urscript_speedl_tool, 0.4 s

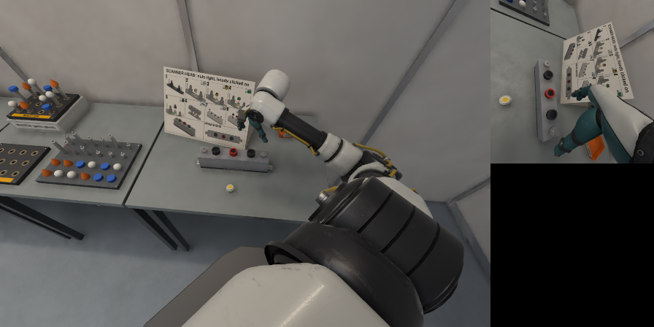R 25 506 518, 19 98 -4, -68 16 71, 96, tips 15 -12 123, 24 105 124, 6 106 125, -10 40 66, -22 39 60. Base. Head -41 53. Camera 1539, 0 80 60, 100 0 0

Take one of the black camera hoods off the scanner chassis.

speedl(in_tool([0.009, 0.002, 0.018, 0.10, 0.26, 0.16]), a=5)
rq_move(0)
set_thumb([0.000, 0.000, 0.000])
set_index([0.000, 0.000, 0.000])
set_middle([0.000, 0.000, 0.000])
set_ring([0.000, 0.000, 0.000])
set_little([0.000, 0.000, 0.000])
set_base([0.000, 0.000, 0.000])
set_head([0.00, 0.00])
